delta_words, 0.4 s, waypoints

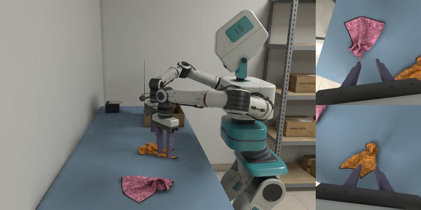R -11 498 1430, -1 100 -1, -45 0 90, 49. L 32 489 1120, 0 100 0, -58 0 82, 55. Base. Camera 611, 0 24 97, 100 0 0

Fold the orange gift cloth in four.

R right 74 up 4 away 39 tipaway 1 ccw 20 open 4 L right 56 down 2 away 97 ccw 21 B500500500
